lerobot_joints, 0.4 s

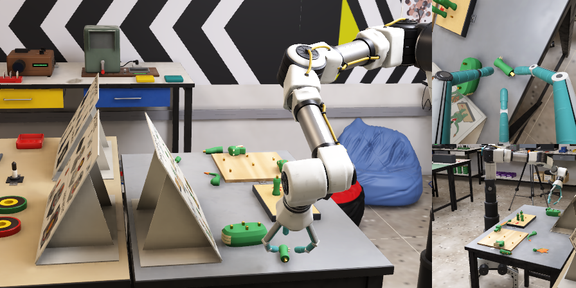R joints 87 6 -115 70 104 -104 11, 522 -117 62, -40 -50 -77, 48 60 -64, 43, tips 0 -28 200, 24 14 200, -24 14 199. Torso joints 454. Base. Camera 1507 823 709, -60 -74 -29, -78 62 3
{"j1.pos": 86.6, "j2.pos": 5.8, "j3.pos": -115.4, "j4.pos": 69.6, "j5.pos": 103.8, "j6.pos": -103.5, "j7.pos": 11.2, "grip.pos": 25, "thumb_x.pos": 0.0, "thumb_y.pos": -27.9, "thumb_z.pos": 199.6, "index_x.pos": 24.1, "index_y.pos": 14.2, "index_z.pos": 199.7, "middle_x.pos": -24.3, "middle_y.pos": 14.1, "middle_z.pos": 199.3, "t1.pos": 454.4, "forward.pos": 0.0, "left.pos": 0.0, "turn_left.pos": 0.0}

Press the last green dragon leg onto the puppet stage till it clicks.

{"j1.pos": 85.2, "j2.pos": 8.0, "j3.pos": -116.8, "j4.pos": 73.0, "j5.pos": 102.5, "j6.pos": -101.0, "j7.pos": 12.7, "grip.pos": 18, "thumb_x.pos": 0.0, "thumb_y.pos": -25.7, "thumb_z.pos": 199.6, "index_x.pos": 22.0, "index_y.pos": 12.1, "index_z.pos": 199.7, "middle_x.pos": -22.2, "middle_y.pos": 13.0, "middle_z.pos": 199.3, "t1.pos": 454.9, "forward.pos": -0.1, "left.pos": 0.0, "turn_left.pos": 0.0}
